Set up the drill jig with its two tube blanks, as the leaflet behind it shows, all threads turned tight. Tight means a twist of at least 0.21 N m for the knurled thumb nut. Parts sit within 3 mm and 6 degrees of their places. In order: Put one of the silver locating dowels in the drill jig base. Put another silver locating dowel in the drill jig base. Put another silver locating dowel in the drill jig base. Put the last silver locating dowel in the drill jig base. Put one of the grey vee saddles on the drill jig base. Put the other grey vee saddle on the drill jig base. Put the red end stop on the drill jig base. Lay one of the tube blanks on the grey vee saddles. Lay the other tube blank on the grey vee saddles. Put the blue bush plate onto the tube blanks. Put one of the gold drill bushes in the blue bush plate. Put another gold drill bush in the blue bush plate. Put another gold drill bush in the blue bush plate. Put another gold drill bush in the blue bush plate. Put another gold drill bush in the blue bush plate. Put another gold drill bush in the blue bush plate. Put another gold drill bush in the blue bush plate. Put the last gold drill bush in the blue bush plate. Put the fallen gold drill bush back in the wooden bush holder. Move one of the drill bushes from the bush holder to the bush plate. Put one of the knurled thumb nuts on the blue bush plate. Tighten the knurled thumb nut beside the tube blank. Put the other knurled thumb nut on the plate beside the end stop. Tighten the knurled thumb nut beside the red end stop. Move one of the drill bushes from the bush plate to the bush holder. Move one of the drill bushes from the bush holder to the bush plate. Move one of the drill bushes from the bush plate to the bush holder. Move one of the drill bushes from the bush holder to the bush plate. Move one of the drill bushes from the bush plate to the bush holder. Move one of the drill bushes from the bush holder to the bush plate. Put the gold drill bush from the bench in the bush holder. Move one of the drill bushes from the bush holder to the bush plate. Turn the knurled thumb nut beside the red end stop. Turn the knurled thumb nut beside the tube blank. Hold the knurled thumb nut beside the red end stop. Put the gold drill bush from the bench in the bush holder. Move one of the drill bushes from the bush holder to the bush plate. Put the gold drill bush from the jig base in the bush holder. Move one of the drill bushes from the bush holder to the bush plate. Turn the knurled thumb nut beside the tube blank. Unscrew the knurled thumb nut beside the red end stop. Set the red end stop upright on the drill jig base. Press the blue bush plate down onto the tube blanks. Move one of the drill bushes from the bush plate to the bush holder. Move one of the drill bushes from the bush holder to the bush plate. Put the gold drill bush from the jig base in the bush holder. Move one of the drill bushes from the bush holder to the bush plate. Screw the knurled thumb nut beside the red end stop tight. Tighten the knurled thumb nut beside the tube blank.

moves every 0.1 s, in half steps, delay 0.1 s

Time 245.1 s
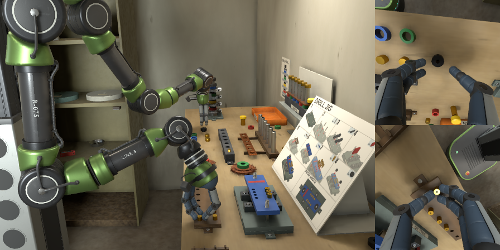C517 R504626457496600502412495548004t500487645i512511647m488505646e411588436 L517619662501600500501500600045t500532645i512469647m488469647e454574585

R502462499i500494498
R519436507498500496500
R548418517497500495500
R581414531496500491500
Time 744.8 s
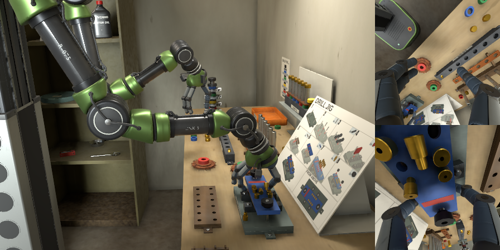C517 R548622487495595530402489518066t500467645i512535647m488566645e448555459 L508584585500600500575500566078t500548646i512453647m488453647e416563564

R497466499m500493501
R497458499m500493500
R497454499t500502500m500493500
R497452499m500493500
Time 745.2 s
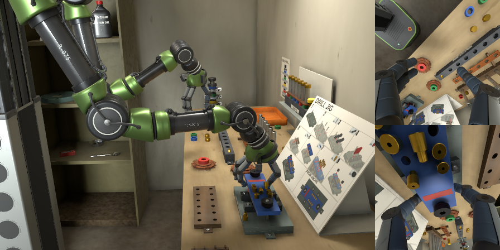C517 R547618487495595530402489518064t500466646i512536648m488558646e448555459 L508584585500600500575500566078t500548646i512453647m488453647e416563564

R497452499t500505499i500498499m500493500
R497454499m500493500
R498458501t500493500i500506500m500493501
R500470500t500487500i500509500m500494501
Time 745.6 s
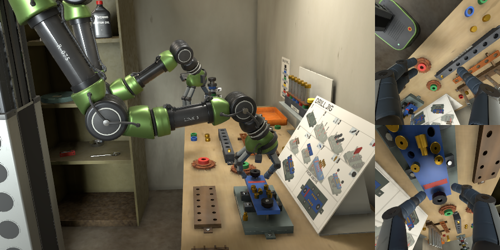C517 R547611487495595530402490518056t500469645i512535647m488550646e447556459 L508583585500600500575500566078t500548646i512453647m488453647e416563564

hold
R497492499m500497500
R497496499
hold
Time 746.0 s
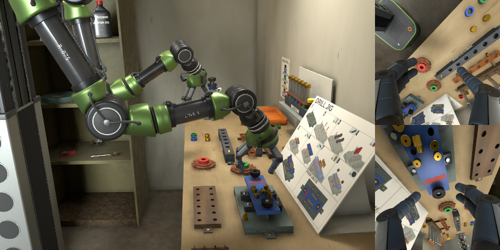C517 R548607487495595530402489518069t500457645i512543647m488544647e448555459 L508584585500600500575500566078t500548646i512453647m488453647e416563564

hold
R496502486490506494500t500505500i500496500m500496500
R495506471481510489500t500511500i500488500m500488500
R491510453469516481500t500503500i500497500m500497500
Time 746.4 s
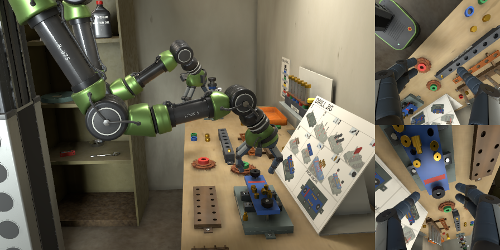C517 R547607487496595530402490518068t500457645i512543647m488543647e447556459 L508583585500600500575500566078t500548646i512453647m488453647e416563564

R488514442460520477500t500509499i500493499m500493499
R487514440458522476500t500503500i500496500m500497500
R489512443460520477500t500504500i500495500m500495500
R492508455467516482500t500508499i500494499m500494499
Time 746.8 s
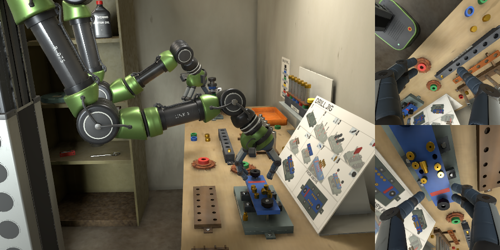C517 R546609479508599512404504528050t500467645i512534647m488534646e441558459 L508583585500600500575500566078t500548646i512453647m488453647e416563564

R495508465476512487500t500519495i500486497m500486497
R497504479485508492500t500499500i500500501m500499500
Rt500493502i500504501
hold
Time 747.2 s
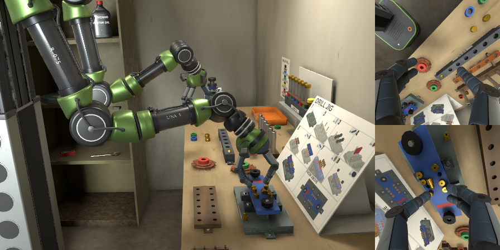C517 R546611472516599496407516534030t500478643i512525645m488525645e437559459 L508583585500600500575500566078t500548646i512453647m488453647e416563564

Rm500503501
hold
R497498499t500499500
hold
R498504496
R498510496498500501500
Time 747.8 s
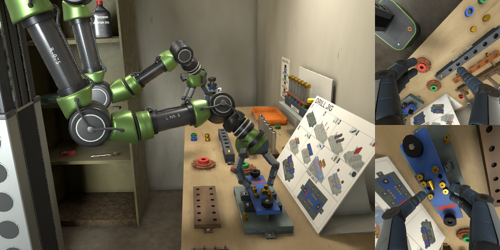C517 R546611472517598494408518534046t500468646i512531647m488531647e436559459 L508583585500600500575500566078t500548646i512453647m488453647e416563564

R496516497
R496516497
R493514499
R491514500
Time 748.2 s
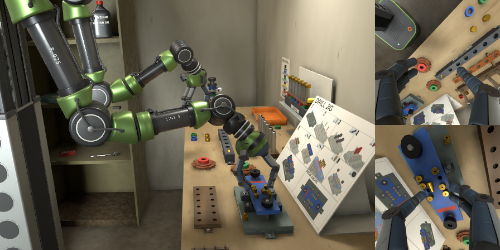C517 R546613472516598494408518534046t500468646i512531647m488531646e436559459 L508583585500600500575500566078t500548646i512453647m488453647e416563564

R490514498
R490512498
R489512496m500504502
R488510497m500506503
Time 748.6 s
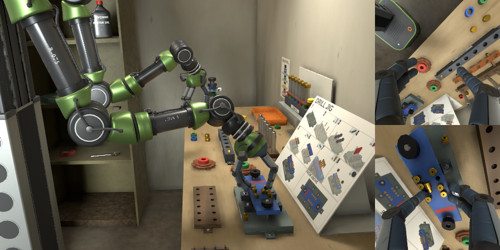C517 R545613472516598494408517534044t500468646i512531647m488527645e436559459 L508583585500600500575500566078t500548646i512453647m488453647e416563564

R488510497m500507503
R488510497m500509503
Rm500511503
Rm500513504
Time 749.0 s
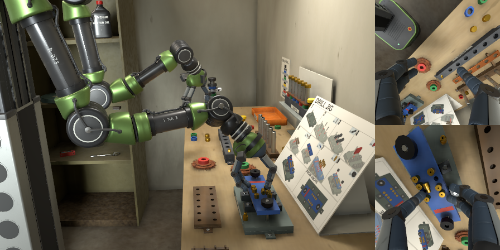C517 R544613472517598494408518534043t500468646i512531647m488524645e435560459 L508584585500600500575500566078t500548646i512453647m488453647e416563564

Rm500515504
Rm500516504
Rm500517504
Rm500518503
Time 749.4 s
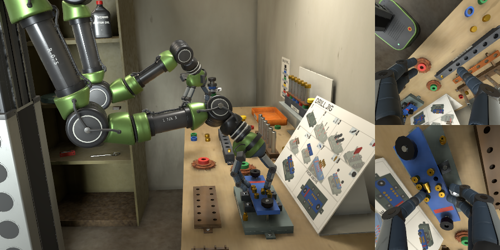C517 R544613472517598494408518534043t500468646i512531647m488525645e435560459 L508583585500600500575500566078t500548646i512453647m488453647e416563564

R494510496499500503500m500520503
R497502495502500508500m500521503
R502496495505500515500m500522503
R505494496507500523500m500521503
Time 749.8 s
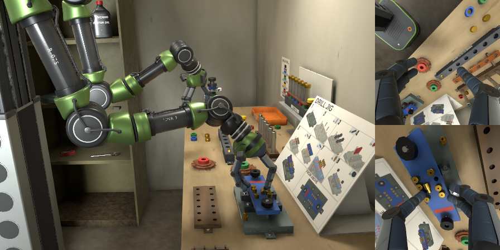C517 R544613472516599495408517534044t500468646i512531647m488527646e435560459 L508583585500600500575500566078t500548646i512453647m488453647e416563564

R508486498509500524500m500495499
R504492500508500523500m500487498
R500498500m500487498
R497504499
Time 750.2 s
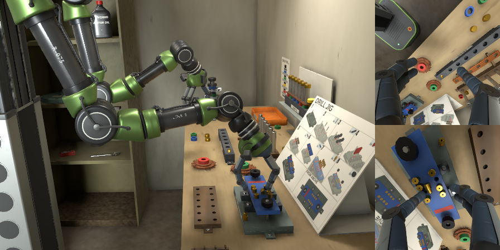C517 R544613471504600499406504535050t500468646i512531647m488538648e441558459 L508583584500600500575500566078t500548646i512453647m488453647e416563564

R493504499502500504500
R491504500
R491502500m500499500
R491500500
